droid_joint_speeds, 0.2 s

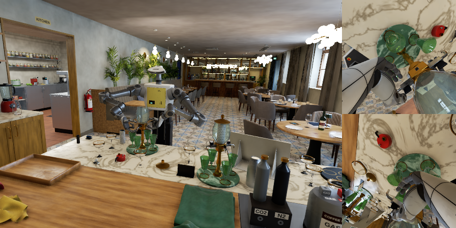R joints 67 51 -72 103 113 -37 138, 640 11 234, 1 100 0, 0 0 -100, 53, tips 13 16 134, 26 86 136, 7 86 136, -11 43 71. L joints 26 48 -26 130 88 -72 148, 500 76 235, -5 -100 -7, -3 -6 100, 42, tips 14 -22 134, 26 -80 135, 6 -80 135, -11 -44 71. Torso joints 783. Base. Camera 2163 776 702, -94 -28 -21, -29 96 3

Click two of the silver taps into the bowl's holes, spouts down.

[-0.03, 0.23, 0.15, -0.24, 0.21, -0.58, -1.04, 0.41, 0.000, 0.000, 0.000, 0.000, 0.000, 0.000, 0.000, 0.000, 0.000, 0.000, 0.000, 0.000, 0.13, 0.23, 0.07, -0.17, 0.21, -0.22, -0.80, 0.59, 0.000, 0.000, 0.000, 0.000, 0.000, 0.000, 0.000, 0.000, 0.000, 0.000, 0.000, 0.000, 0.004, 0.000, 0.000, 0.00]
